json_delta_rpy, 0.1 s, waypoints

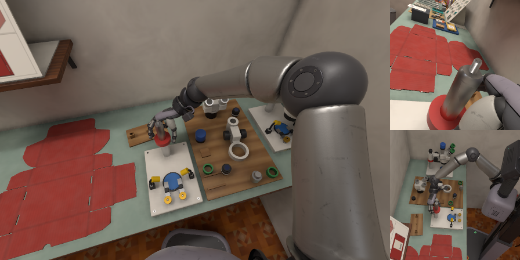R 415 139 134, -46 10 -88, 19 98 1, 64, tips 12 1 105, 20 78 105, 6 78 106, -8 35 53. Base. Camera 124 6 589, 59 5 -81, 8 -100 0

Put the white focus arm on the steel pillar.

{"arm": {"position": {"x": 25.5, "y": -5.5, "z": 49.7}, "grip": 0.80, "thumb": {"thumb_x": 0.1, "thumb_y": -1.1, "thumb_z": 0.0}, "index": {"index_x": -0.9, "index_y": 0.5, "index_z": 0.0}, "middle": {"middle_x": 0.0, "middle_y": -0.2, "middle_z": 0.0}, "ring": {"ring_x": 0.0, "ring_y": -0.2, "ring_z": 1.5}}, "base": {"forward": 0.1, "left": -0.1, "turn_left": 0.0}}
